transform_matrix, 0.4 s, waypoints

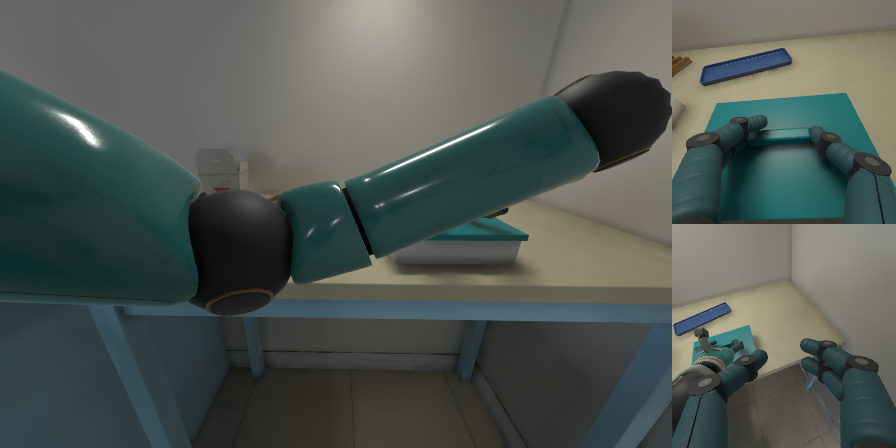R 515 -149 272, 81 16 -56, 19 -98 -1, 36, tips 0 -27 145, 12 26 147, -12 26 146. L 629 86 74, 70 45 -56, 46 -88 -13, 54, tips 0 36 145, 12 -26 145, -12 -45 147. Base. Head 32 20. Camera 187 49 195, 80 49 -35, 53 -85 0
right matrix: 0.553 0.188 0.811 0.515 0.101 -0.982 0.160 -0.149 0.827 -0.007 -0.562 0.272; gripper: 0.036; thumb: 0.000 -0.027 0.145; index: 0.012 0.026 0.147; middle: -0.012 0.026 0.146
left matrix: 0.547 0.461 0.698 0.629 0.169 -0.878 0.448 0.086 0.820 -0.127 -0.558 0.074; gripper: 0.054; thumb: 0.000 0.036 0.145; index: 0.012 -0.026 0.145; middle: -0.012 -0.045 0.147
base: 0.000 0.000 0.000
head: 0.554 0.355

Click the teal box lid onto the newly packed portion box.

right matrix: 0.554 0.188 0.811 0.515 0.100 -0.982 0.160 -0.149 0.827 -0.007 -0.563 0.272; thumb: 0.000 -0.028 0.146
left matrix: 0.550 0.461 0.696 0.628 0.166 -0.878 0.450 0.085 0.818 -0.132 -0.559 0.072; gripper: 0.063; thumb: 0.000 0.041 0.145; index: 0.012 -0.031 0.145; middle: -0.012 -0.051 0.147
